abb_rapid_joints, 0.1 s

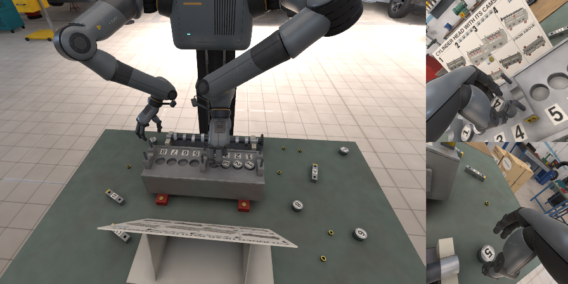R joints 66 45 -138 127 -164 87 -4, 213 -275 57, 0 1 -100, 71 -71 0, 60, tips 17 9 123, 27 85 125, 6 85 125, -13 40 67. L joints 89 37 -112 115 -142 68 -58, 424 41 160, 0 0 -100, -100 -6 0, 28, tips 17 -25 123, 26 -70 125, 6 -70 124, -14 -43 56. Torso joints 832. Base. Camera 917 85 704, -72 -8 -69, -9 100 -2
T_ROB_R: MoveAbsJ [66.3,44.8,-138.0,126.8,-163.8,87.4,-3.5], vmax, fine, tool0;
T_ROB_R: g_MoveTo 59.9;
T_ROB_R: Set_thumb [17.1,8.5,123.4];
T_ROB_R: Set_index [27.0,84.6,124.6];
T_ROB_R: Set_middle [5.6,85.3,124.7];
T_ROB_R: Set_ring [-13.1,40.3,66.6];
T_ROB_L: MoveAbsJ [89.4,37.2,-111.9,115.0,-142.2,67.7,-58.3], vmax, fine, tool0;
T_ROB_L: g_MoveTo 27.7;
T_ROB_L: Set_thumb [17.1,-25.5,123.3];
T_ROB_L: Set_index [25.6,-69.8,124.5];
T_ROB_L: Set_middle [5.6,-69.5,124.2];
T_ROB_L: Set_ring [-13.5,-42.5,56.1];
Set_torso [831.9];
Set_base [0.0,0.0,0.0];

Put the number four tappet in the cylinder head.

T_ROB_R: g_MoveTo 60.0;
T_ROB_R: Set_thumb [17.3,8.6,123.5];
T_ROB_R: Set_index [26.8,84.8,124.6];
T_ROB_R: Set_middle [5.6,85.6,124.7];
T_ROB_R: Set_ring [-13.2,40.4,66.4];
T_ROB_L: MoveAbsJ [89.3,36.8,-111.6,114.7,-142.1,68.0,-58.3], vmax, fine, tool0;
T_ROB_L: g_MoveTo 12.9;
T_ROB_L: Set_thumb [18.1,-37.5,120.2];
T_ROB_L: Set_index [25.6,-63.8,123.4];
T_ROB_L: Set_middle [5.6,-63.6,122.4];
T_ROB_L: Set_ring [-13.4,-42.6,56.0];
